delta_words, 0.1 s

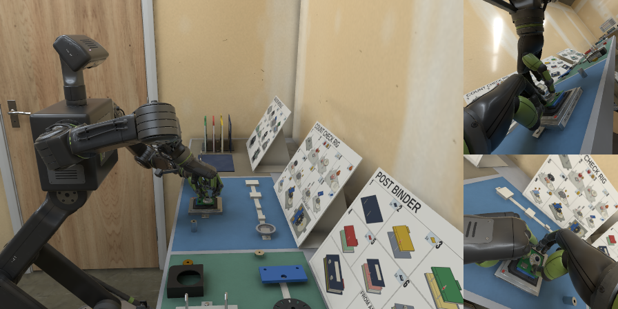R -79 511 1110, 7 100 0, 99 -7 8, 31, tips 15 24 124, 24 70 125, 6 70 125, -10 40 66, -21 39 59. L -82 529 1139, 47 65 -60, -40 76 52, 0, tips 21 -44 80, 18 -47 124, 7 -43 75, -10 -40 66, -22 -39 60. Base. Camera 565, 0 32 95, 100 -1 0

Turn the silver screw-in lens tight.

R down 1 away 1 ccw 2t500499500i500501500m500500500r500500500l500500500 L down 7 tipaway 1 tipleft 1t500500500i501510496m500499500r500500500l500500500
